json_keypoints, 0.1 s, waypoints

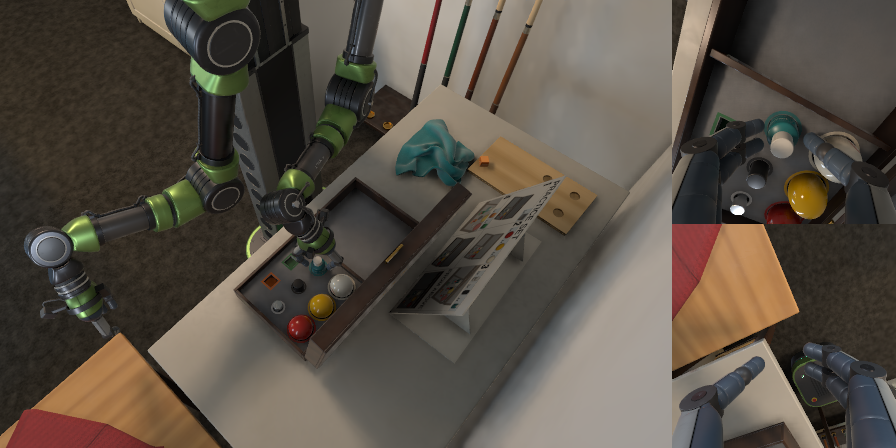R 62 -671 133, 0 0 -100, -94 34 0, 42, tips 0 -30 145, 12 29 146, -12 29 146. L 289 -243 62, -1 -1 -100, 92 38 -1, 42, tips 0 30 145, 12 -29 146, -12 -29 146. Base. Camera 683 -572 1120, -35 36 -86, 74 67 -3
{"right": {"points": [61.4, -670.6, 252.5, 90.8, -681.5, 132.7, 32.8, -660.4, 132.4], "thumb": [0.0, -29.8, 145.4], "index": [11.5, 29.1, 146.5], "middle": [-11.5, 29.1, 146.5]}, "left": {"points": [290.5, -241.9, 181.6, 317.7, -230.8, 61.2, 260.2, -254.7, 62.1], "thumb": [0.0, 30.3, 145.5], "index": [11.5, -29.2, 146.2], "middle": [-11.5, -29.1, 146.3]}, "base": [0.0, 0.0, 0.000]}

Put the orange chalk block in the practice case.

{"right": {"points": [61.9, -670.4, 252.9, 90.8, -680.8, 132.9, 33.2, -659.7, 132.8], "thumb": [0.0, -30.3, 145.0], "index": [11.5, 29.4, 146.5], "middle": [-11.5, 29.4, 146.5]}, "left": {"points": [289.8, -237.4, 211.3, 318.1, -225.9, 91.2, 261.2, -250.0, 91.4], "thumb": [0.0, 30.4, 145.5], "index": [11.5, -29.4, 146.2], "middle": [-11.5, -28.3, 146.2]}, "base": [0.5, 0.2, 0.000]}
